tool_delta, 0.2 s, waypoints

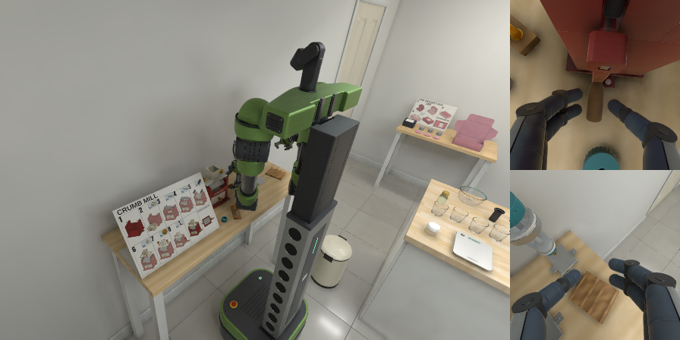R 266 785 1552, -11 77 63, 99 1 17, 36, tips 0 -27 145, 12 26 146, -12 26 146. L -47 934 1281, -27 91 -32, -77 0 64, 32, tips 0 25 145, 12 -24 147, -12 -24 146. Base. Camera 981, 6 53 84, 99 -11 0

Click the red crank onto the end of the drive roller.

R500500500500500500499t500501499i500500499m500500500 L500500488t500500501i500500500m500500500 B500500500
